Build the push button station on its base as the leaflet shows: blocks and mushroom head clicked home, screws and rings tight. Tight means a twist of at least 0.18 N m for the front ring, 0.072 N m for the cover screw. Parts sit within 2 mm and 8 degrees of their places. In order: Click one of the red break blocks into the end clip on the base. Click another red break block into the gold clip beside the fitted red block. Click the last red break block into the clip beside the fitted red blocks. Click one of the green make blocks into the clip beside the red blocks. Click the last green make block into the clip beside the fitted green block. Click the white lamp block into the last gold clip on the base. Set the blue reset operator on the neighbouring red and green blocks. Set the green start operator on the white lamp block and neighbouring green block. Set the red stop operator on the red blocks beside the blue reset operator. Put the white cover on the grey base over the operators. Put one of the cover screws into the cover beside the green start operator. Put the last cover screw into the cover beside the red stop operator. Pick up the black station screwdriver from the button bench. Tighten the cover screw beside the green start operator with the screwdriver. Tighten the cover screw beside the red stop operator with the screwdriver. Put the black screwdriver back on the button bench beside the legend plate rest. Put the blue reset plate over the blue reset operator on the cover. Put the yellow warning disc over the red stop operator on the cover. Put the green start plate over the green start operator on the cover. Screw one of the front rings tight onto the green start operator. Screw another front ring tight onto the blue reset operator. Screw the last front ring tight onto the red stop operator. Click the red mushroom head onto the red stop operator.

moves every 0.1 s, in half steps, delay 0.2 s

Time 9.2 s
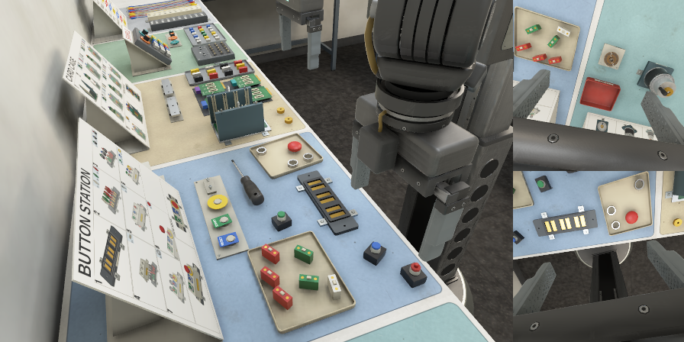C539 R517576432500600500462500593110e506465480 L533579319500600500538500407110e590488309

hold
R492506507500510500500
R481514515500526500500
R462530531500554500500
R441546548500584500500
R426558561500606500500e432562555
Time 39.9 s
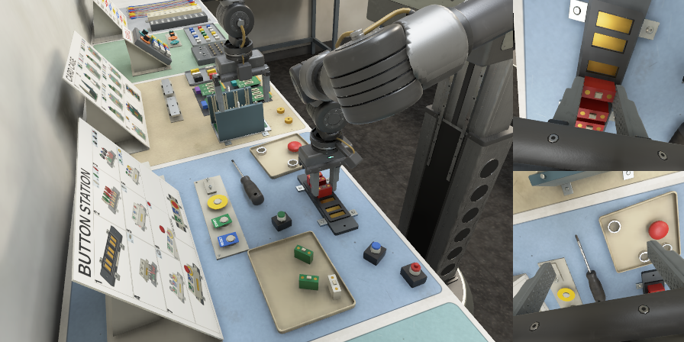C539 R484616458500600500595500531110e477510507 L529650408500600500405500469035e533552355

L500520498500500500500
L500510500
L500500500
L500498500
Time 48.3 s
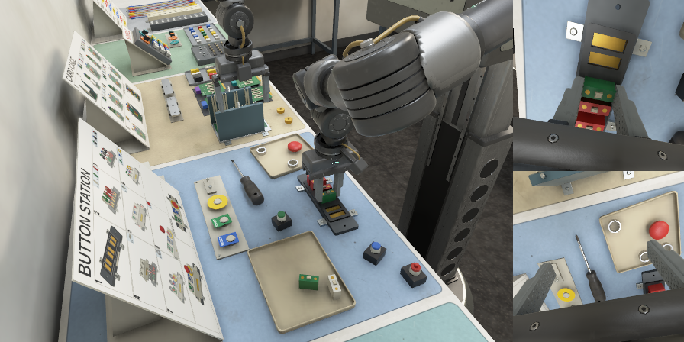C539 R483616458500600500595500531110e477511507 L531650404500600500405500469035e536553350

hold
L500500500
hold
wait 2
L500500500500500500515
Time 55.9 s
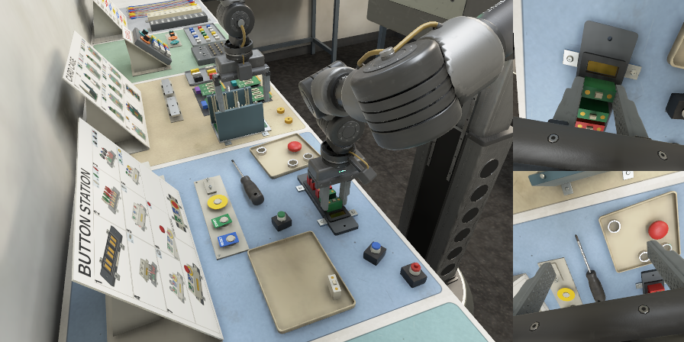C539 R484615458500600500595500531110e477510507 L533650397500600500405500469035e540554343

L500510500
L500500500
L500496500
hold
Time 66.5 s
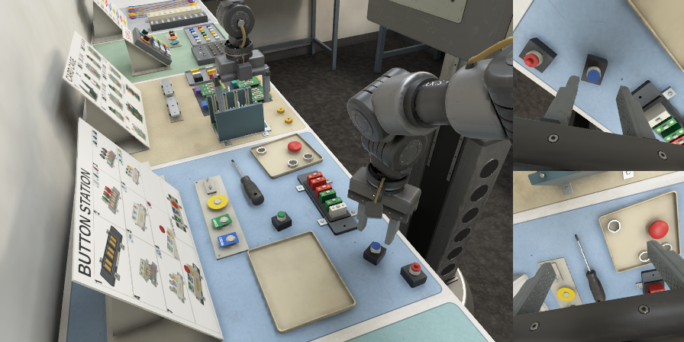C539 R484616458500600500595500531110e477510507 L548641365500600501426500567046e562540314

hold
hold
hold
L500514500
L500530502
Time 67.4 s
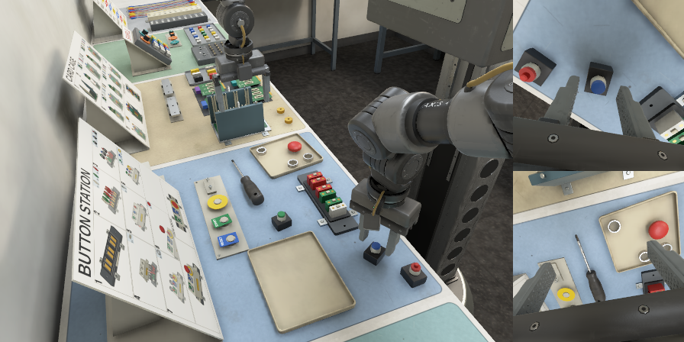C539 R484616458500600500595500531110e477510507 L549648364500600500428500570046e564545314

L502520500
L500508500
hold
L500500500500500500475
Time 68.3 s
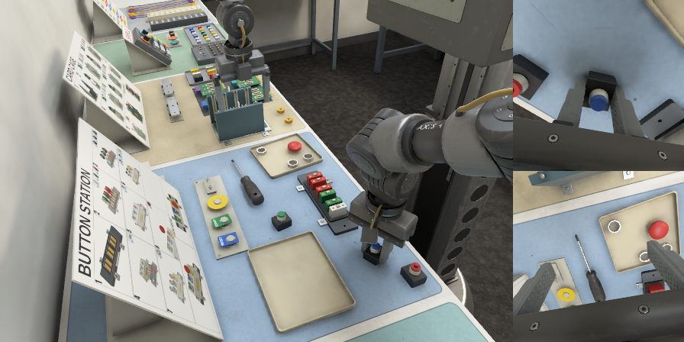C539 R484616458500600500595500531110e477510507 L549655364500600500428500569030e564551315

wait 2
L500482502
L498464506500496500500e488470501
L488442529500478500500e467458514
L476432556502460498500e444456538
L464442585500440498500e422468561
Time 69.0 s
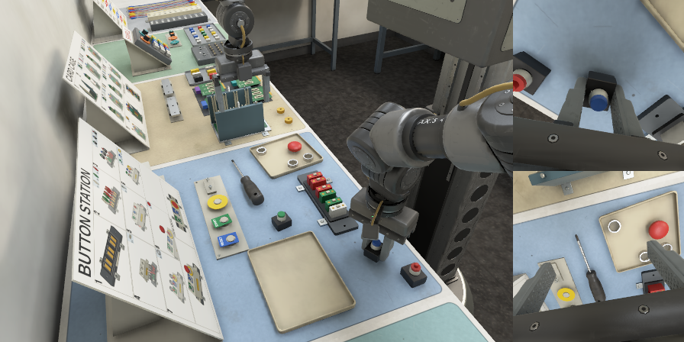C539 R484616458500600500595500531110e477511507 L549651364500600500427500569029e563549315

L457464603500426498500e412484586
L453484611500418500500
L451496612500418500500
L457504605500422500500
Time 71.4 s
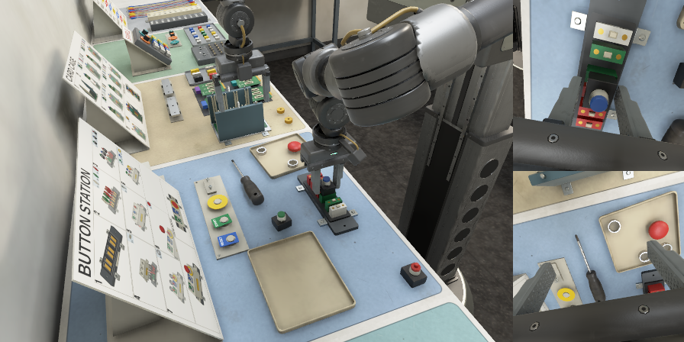C539 R484616458500600500595500531110e477511507 L530646406500600500405500469046e534551351

L500478500
L498458498500502500500e492460499
L492438495500514500500e486420499
L479428487500530500500e488404501
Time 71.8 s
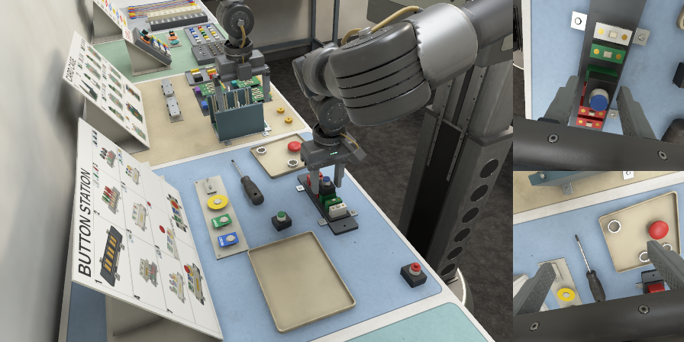C539 R484616458500600500595500531110e477510507 L530644406500600500405500469046e534550351

L458444475500562500500
L439472464500592500500
L427494453500610500500e509480479
L421502451500616500500
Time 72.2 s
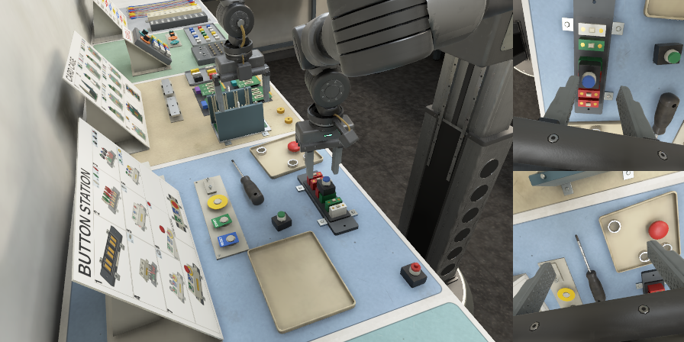C539 R484615458500600500595500531110e477510507 L526632404500600500400500491046e532534350

L421520451500616500500
L425538455500614502500
L448550467500582502500
L473550484500546502500
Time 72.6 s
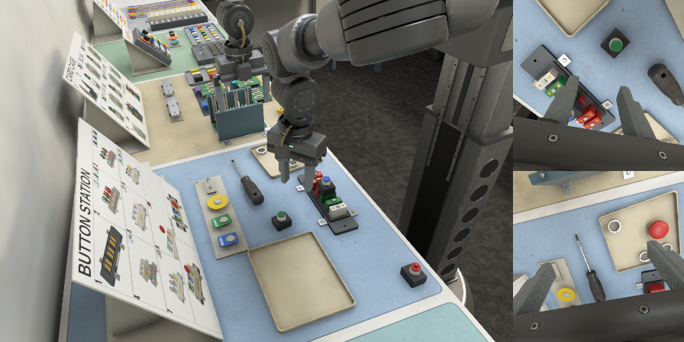C539 R484616458500600500595500531110e477511507 L510632394501600500424500565046e534531348

L492534495
hold
hold
L502500502500500500500
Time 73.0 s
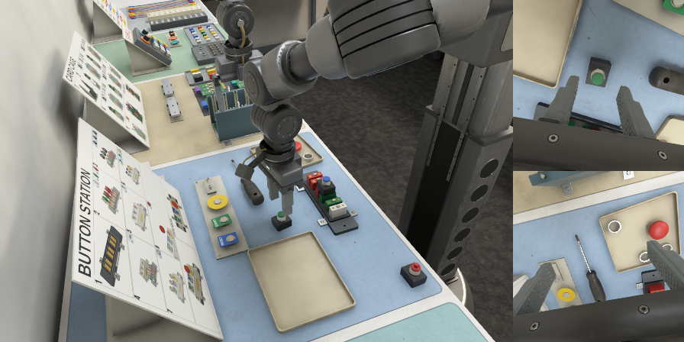C539 R483616458500600500595500531110e477511507 L503641389500600500455500589046e533535350

hold
L500500500
L500504500
L500518500
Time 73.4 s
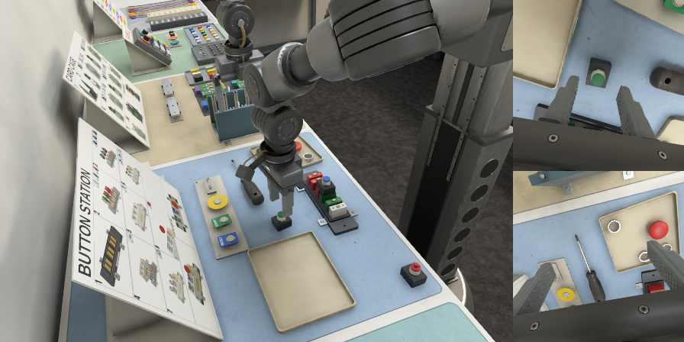C539 R484616458500600500595500531110e477511507 L503642389500600500455500589046e533535350

L502534500
L502546500
L500548500
L500544500
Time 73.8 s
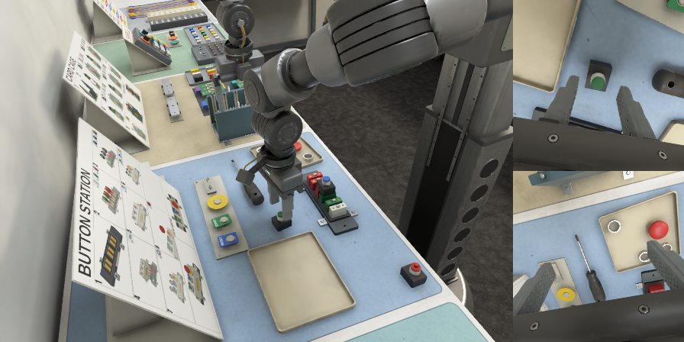C539 R484616458500600500595500531110e477511507 L503645389500600500455500589046e533538350

L500532500
L502516502
L500504500
hold
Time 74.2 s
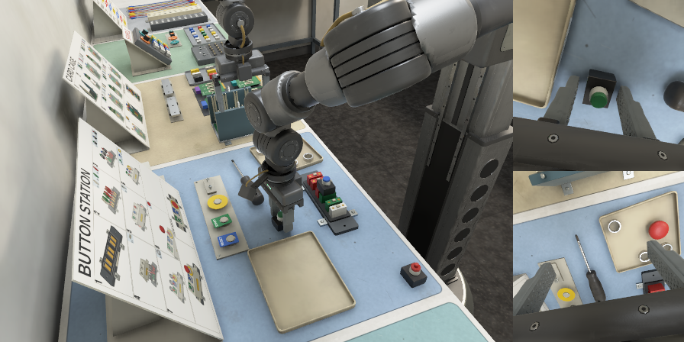C539 R484616458500600500595500531110e477511507 L503654389500600500455500589046e533545352

L500500500500498500475
hold
hold
hold
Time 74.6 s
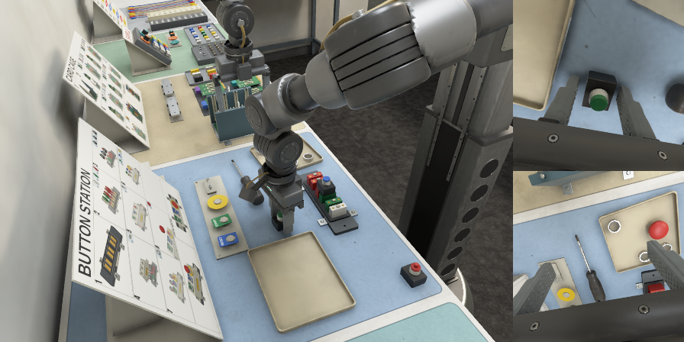C539 R484616458500600500595500531110e477511507 L503654389500600500454500589046e533546352

hold
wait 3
L502478500500498500500
L508456501500490500500
L532434504500458500500
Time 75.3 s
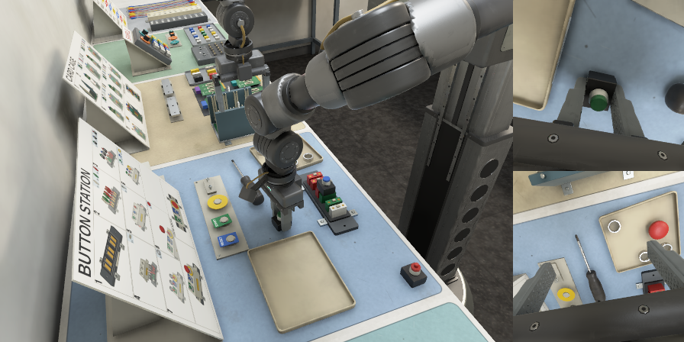C539 R484616458500600500595500531110e477511507 L503655389500600500454500589029e533546352

L563428508500420500500
L583446510500394498500
L591474514500382498500e520512467
L593496514500380498500e517528479
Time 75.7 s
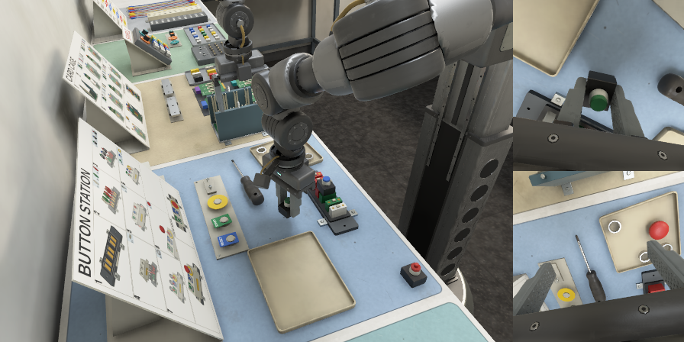C539 R483616458500600500595500531110e477511507 L509643390499600500431499572029e535540346

L585504514500388498500e513528485
L569514511500408498500
L549518507500434498500
L526514504500464498500
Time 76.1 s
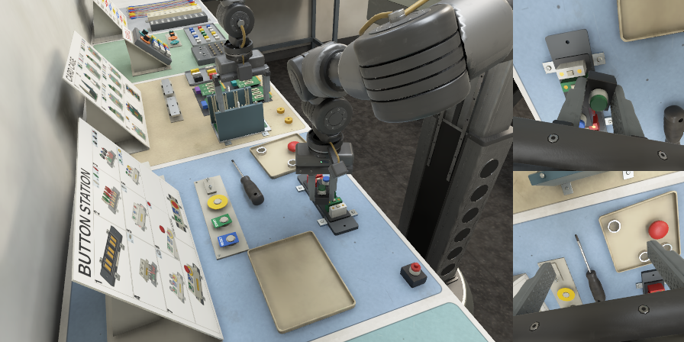C539 R484616458500600500595500531110e477511507 L528640393499600500400499499029e539544340

hold
hold
L500500500
hold
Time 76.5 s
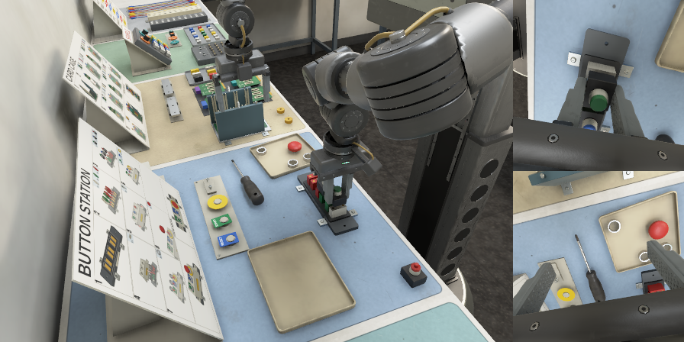C539 R484616458500600500595500531110e477511507 L534643394500600500405500469029e540548340

hold
L500504500
L500510500
L500518500
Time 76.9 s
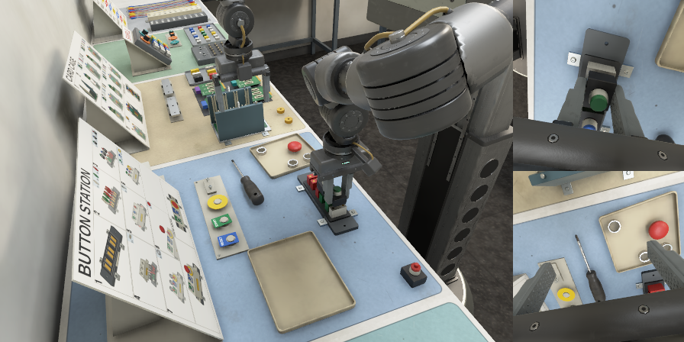C539 R484616458500600500595500531110e477511507 L534643394500600500405500469029e540548340

L500516500
hold
hold
L500504500500500500517
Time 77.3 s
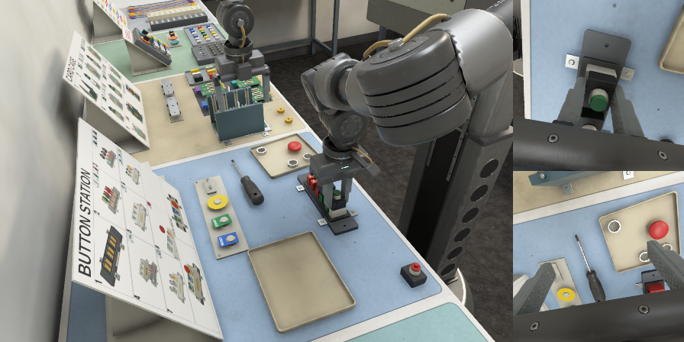C539 R484616458500600500595500531110e477510507 L534645394500600500405500469029e540550340

L500502500
hold
hold
L500496502
L502478502
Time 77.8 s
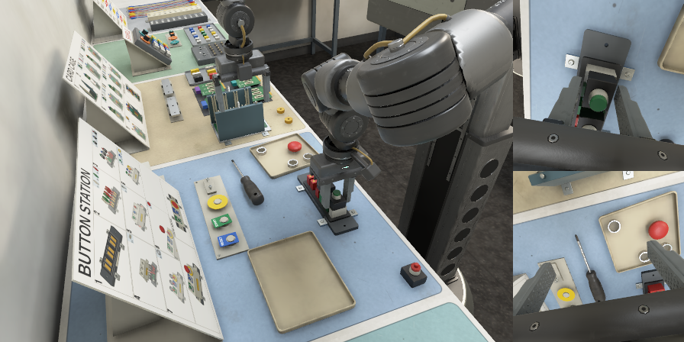C539 R484616458500600500595500531110e477511507 L534646394500600500405500469046e540551340

L506460496
L520442469e512448465
L540436435e528420440
L560452406500498500500e556432412
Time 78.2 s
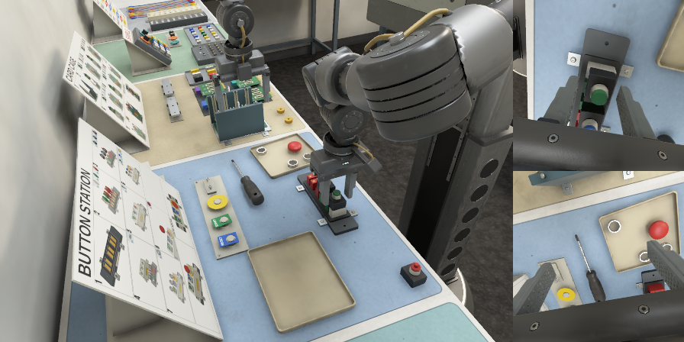C539 R484616458500600500595500531110e477510507 L534642394500600500405500469046e540548339

L571476393e581462400
L577494387
L573502387500498500500
L571514389
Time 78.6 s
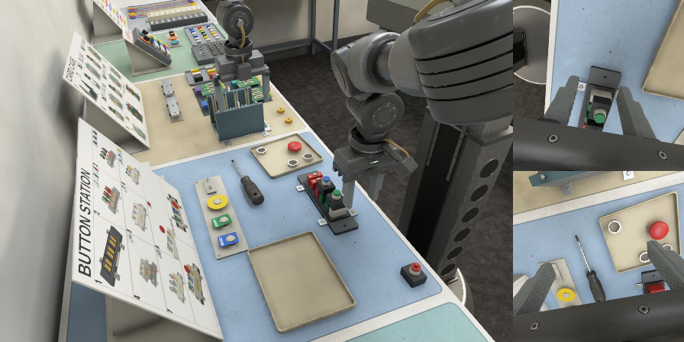C539 R484616458500600500595500531110e477511507 L545632378500600500405500468046e551536324

L565524399
L549532429500498498500
L527534460
L509524485
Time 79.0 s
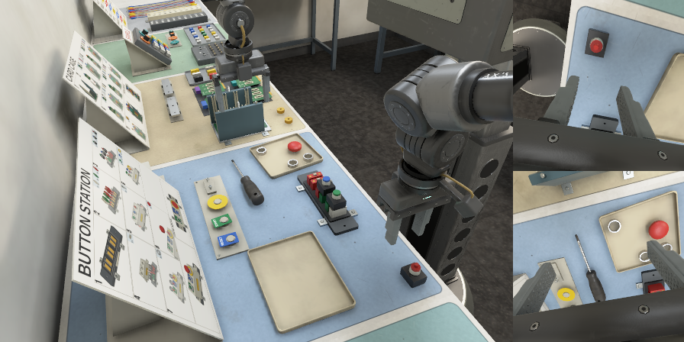C539 R484616458500600500595500531110e477511507 L560634356500600500405500467046e578537304

hold
hold
hold
hold
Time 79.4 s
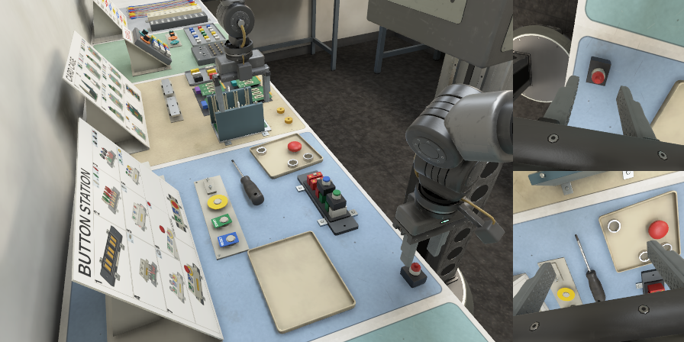C539 R484616458500600500595500531110e477511507 L563639350500600501406501467046e585540301

L502516500
L502536500
L500552502
L500556502
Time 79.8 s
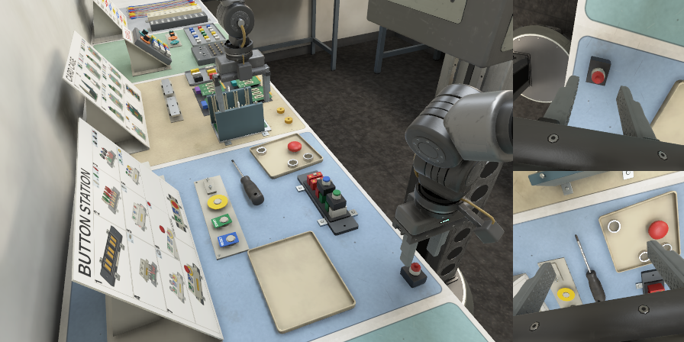C539 R484615458500600500595500531110e477511507 L563640350500600500406500467046e585541302

L500552500
L502544500
L500526500
hold
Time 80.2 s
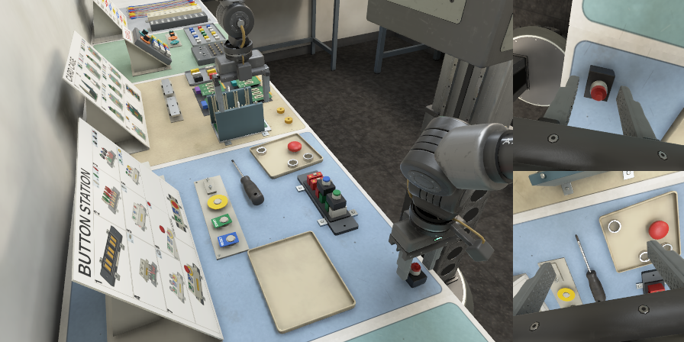C539 R484616458500600500595500531110e477511507 L563651350501600500406501467046e585549303

hold
L500498500500500500475
hold
hold
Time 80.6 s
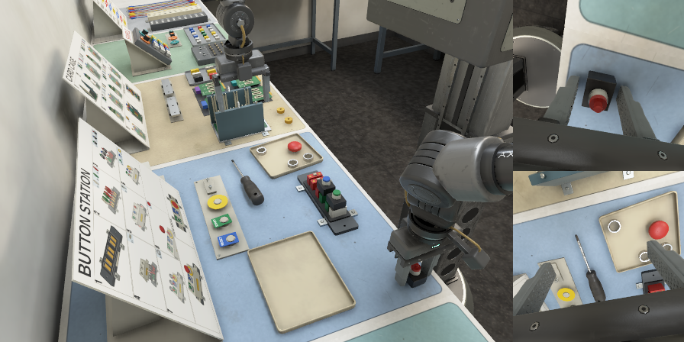C539 R484616458500600500595500531110e477511507 L563654350500600500406500467046e585551303

hold
hold
hold
L500482500
L500458502500500500490
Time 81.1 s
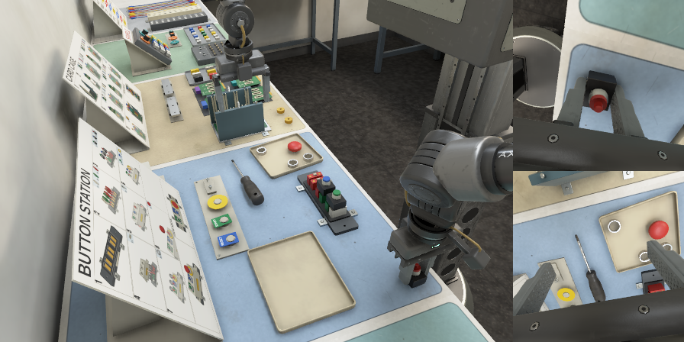C539 R484616458500600500595500531110e477511507 L563654350500600500406500467029e585551303

L493422515
L484400531e457436509
L468404560e416436530
L454424585e382446558
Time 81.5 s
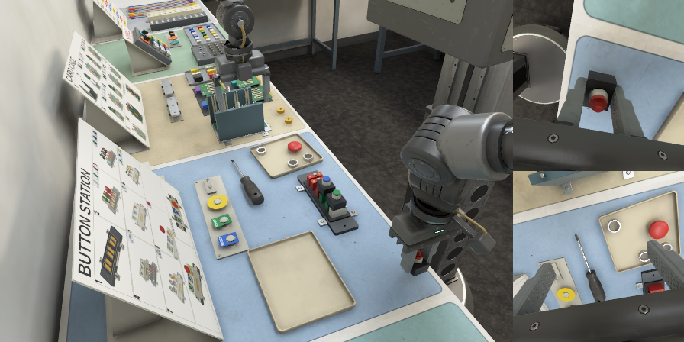C539 R484616458500600500595500531110e477511507 L563643352500600501406500466029e585546302

L443450606498502500500
L438472614
L438490618500502500500
L438498616
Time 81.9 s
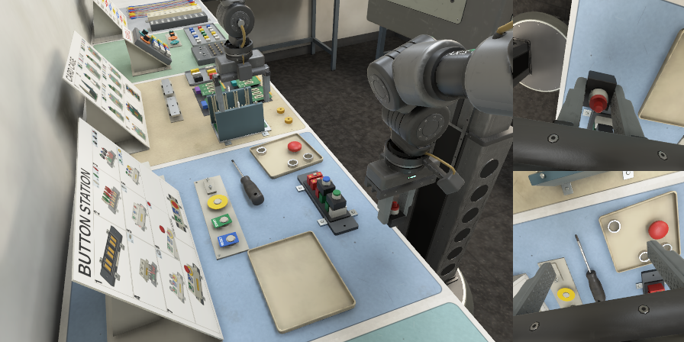C539 R484616458500600500595500531110e477511507 L553630369500600500406500467029e564535313

L440500618502502500500e411500612
L440500618e420482622
L438506616e430478627
L439514612
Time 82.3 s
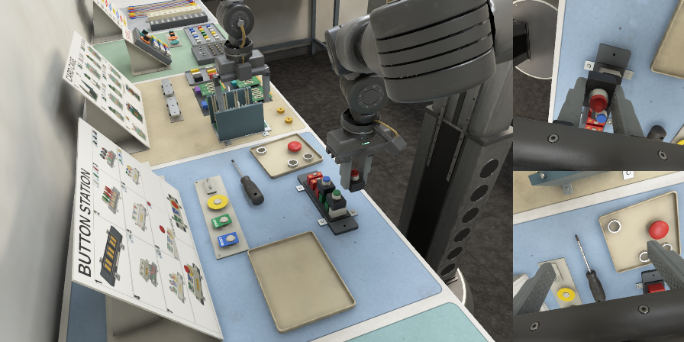C539 R484616458500600500595500531110e477511507 L540629394500600500405500468029e541535336

L450536596500502500500
L461552573
L478558538
L493550511
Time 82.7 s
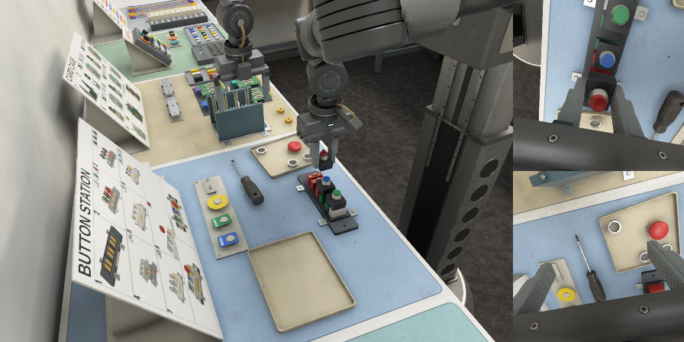C539 R483616458500600500595500531110e477511508 L528634415501600499405501469029e529535359

L500530498
hold
hold
hold
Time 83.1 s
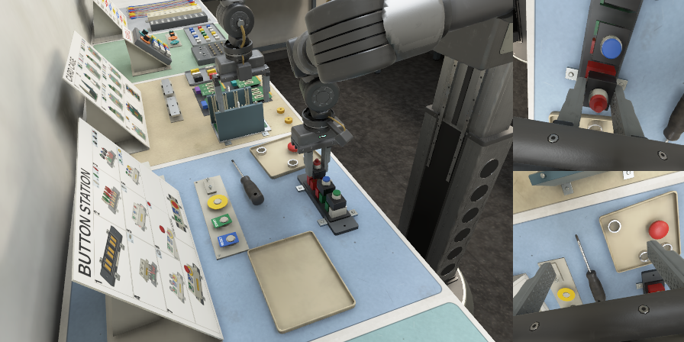C539 R484616458500600500595500531110e477511508 L526642418500600500405500469029e528544365

L502502498
L502506498
L502514498
L500518500
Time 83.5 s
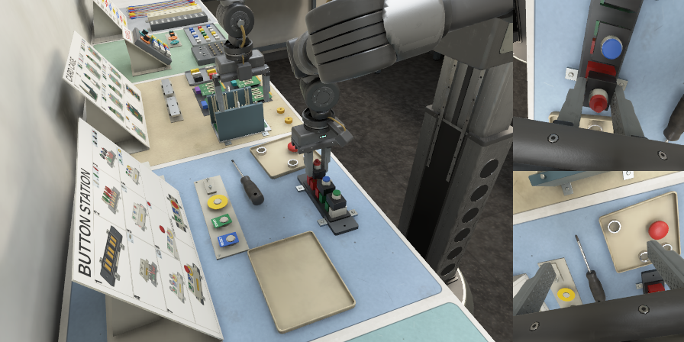C539 R484616458500600500595500531110e477511508 L526642418500600500405500469029e528544365

L500514500
hold
hold
L500500500
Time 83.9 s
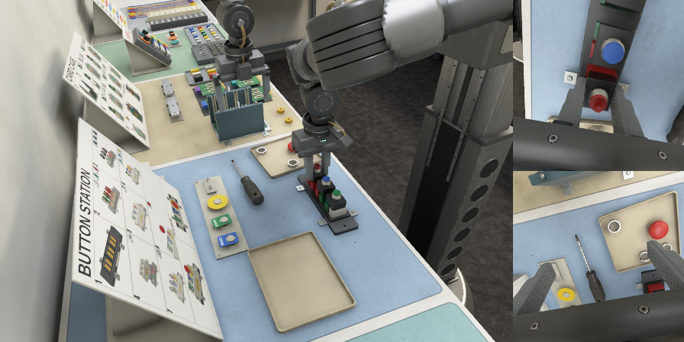C539 R484616458500600500595500531110e477511508 L526645418500600500405500469029e528546365

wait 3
L500500500500500500517
hold
L500502500
hold
hold
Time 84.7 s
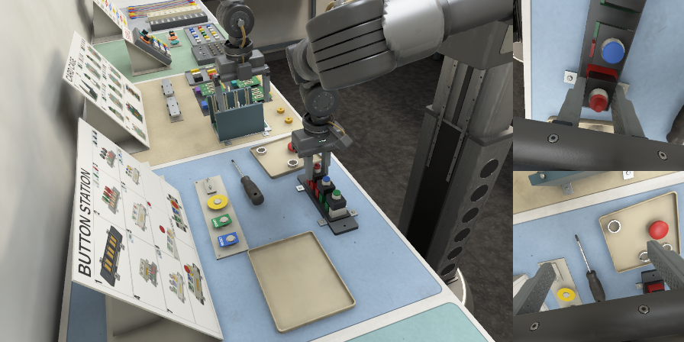C539 R484616458500600500595500531110e477511508 L526645418500600500405500469038e528546365

hold
L500492500
L500478500
L498454498
L494424496
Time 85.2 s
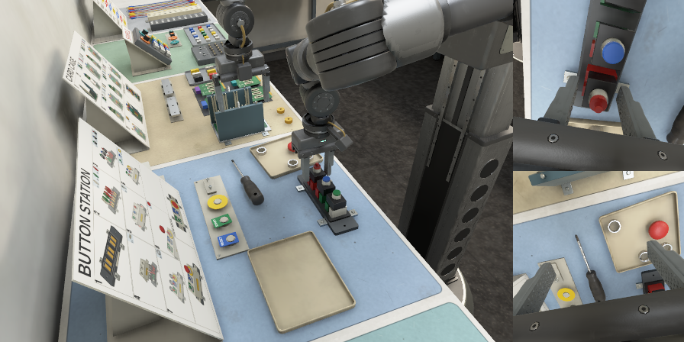C539 R484616458500600500595500531110e477511508 L526645418500600500405500469046e528546365

L481402491
L459396483
L436410474500500500500e508418475
L411432466e509436481
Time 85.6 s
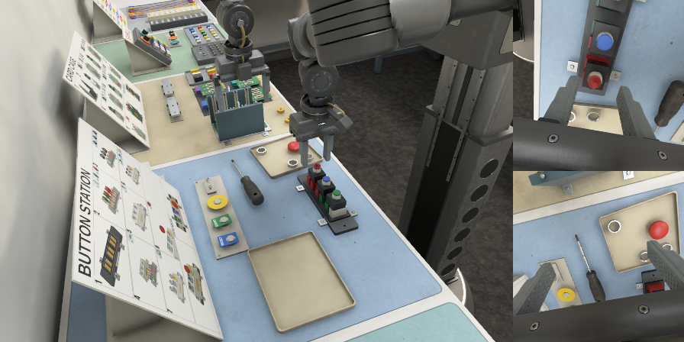C539 R484616458500600500595500531110e477511508 L524631417500600500405500469046e528535363

L399458459e507458487
L389476455
L389494453
L391498455
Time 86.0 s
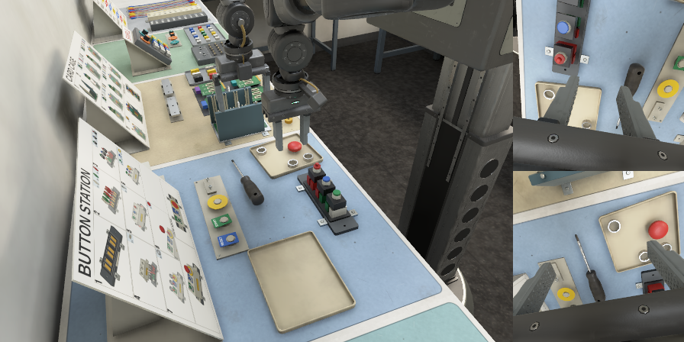C539 R484615458500600500595500531110e477511508 L508616410500600500405500469046e529522359

L405500462
L430500473
L459502483
L483502493
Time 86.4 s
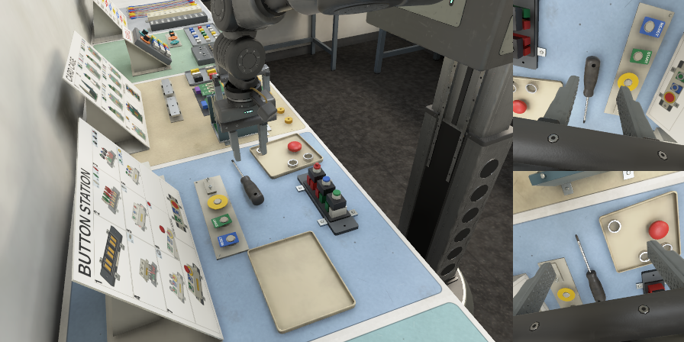C539 R484616458500600500595500531110e477511508 L486615401501600500405501469046e528522363

L496502498
L500500500
hold
hold
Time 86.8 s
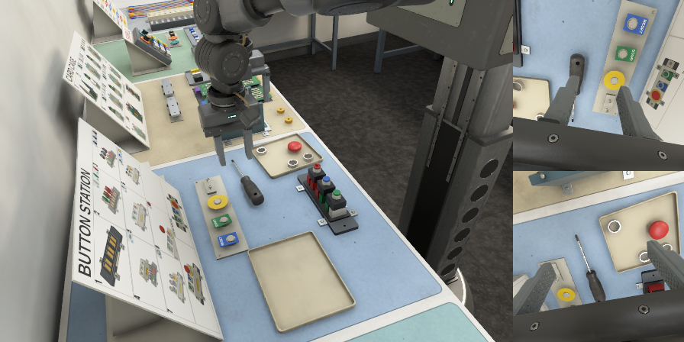C539 R484616458500600500595500531110e477511508 L481615399500600500405500469046e527523366

B500500506
B501500517
B503500533
R502500494 L502500494 B504500547
B505500558
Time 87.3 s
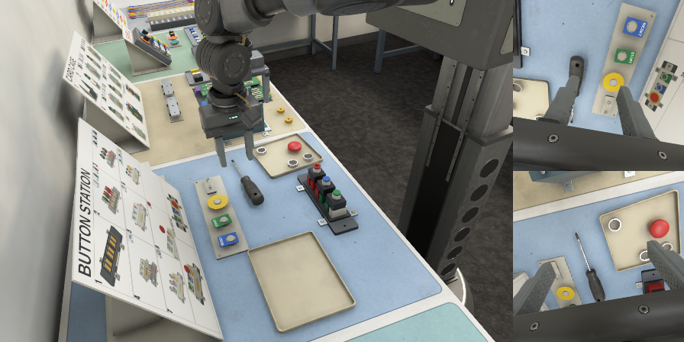C539 R483616456500600500594500533110e476511505 L482615397500600500406500467046e529523364

B505500567
R502498496 L502500498 B506500572
B506500576
B506500575
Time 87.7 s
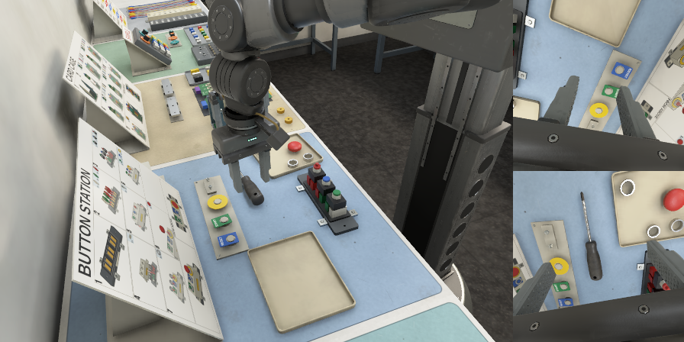C539 R483616434500600500588500548110e468511482 L491615375500600500412500452046e543523351

L502500500 B506500572
B505500565
R500500502 B504500556
B504500545
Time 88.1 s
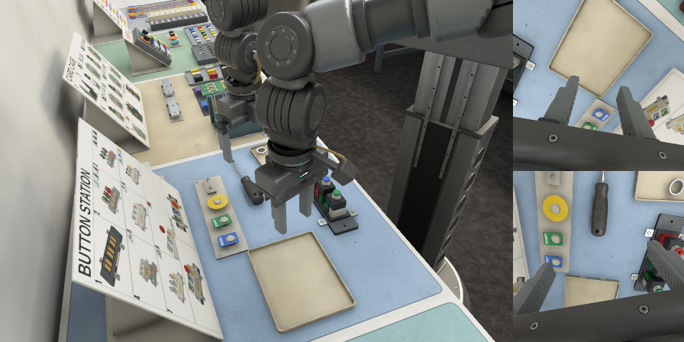C539 R489616406500600500575500566110e464511449 L510615350500600500424500434046e565523338

B503500531
R496500504 L496498504 B501500516
R496500504 L494500504
hold
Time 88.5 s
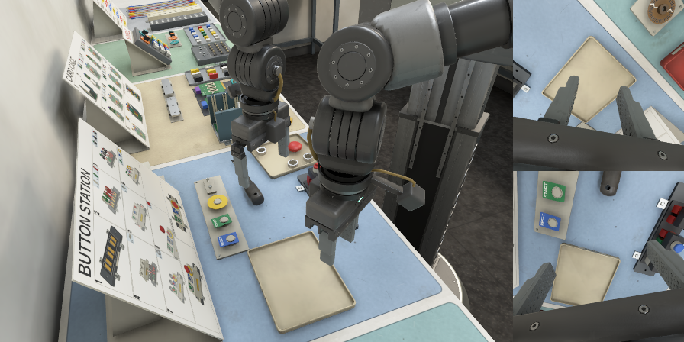C539 R496616390500600500566500575110e465511428 L523615337500600500434500425046e581523332

hold
hold
hold
L502500498
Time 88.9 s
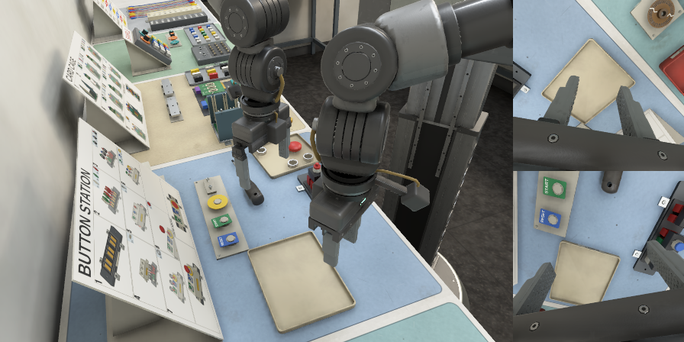C539 R496616389500600500565500576110e465511428 L524615337500600500435500424046e581523332

hold
hold
R485500511500512500466
R467500522500528500500
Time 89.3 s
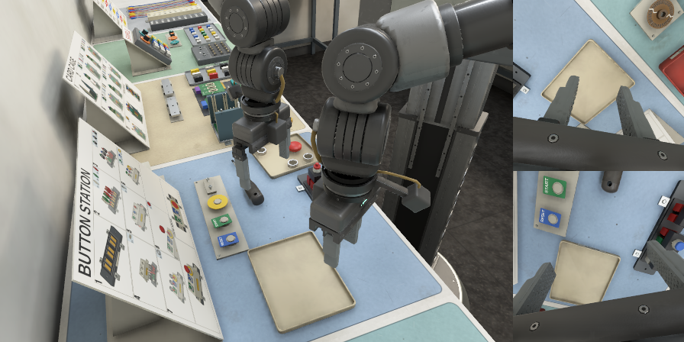C539 R496616388500600500565500576110e465511428 L525615337500600500435500424046e581523332

R437500540500552500500
R414500556500570500500
R398500567500582500500e447526612
R393500571500586500500
